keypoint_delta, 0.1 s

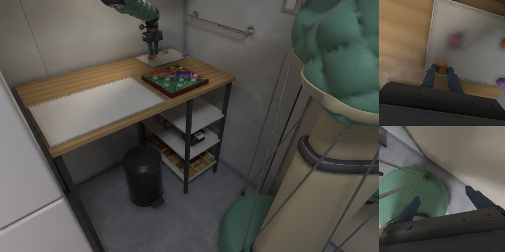R 764 956 635, -1 92 40, 100 1 -1, 110. L -196 484 1322, 0 100 0, 74 0 67, 28. Base. Camera 1405, 2 62 79, 100 -4 0

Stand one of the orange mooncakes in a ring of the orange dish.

R500500500 L507491460497500497504500503 B500500500
